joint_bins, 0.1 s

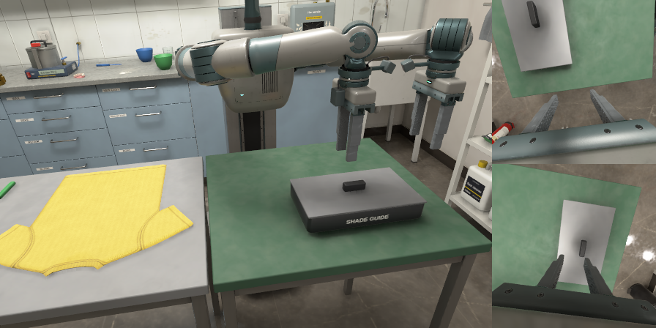R joints 100 -3 -85 64 -84 98 -20, 653 109 154, 0 0 -100, 100 -4 0, 50. L joints 99 53 -85 97 -83 101 -48, 612 355 141, 0 -1 -100, -100 4 0, 80. Torso joints 574. Base. Camera 1315 -240 524, -87 13 -48, 17 98 -5

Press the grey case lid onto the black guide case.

128 128 128 128 128 128 128 100 128 128 128 128 128 128 128 160 128 128 128 128
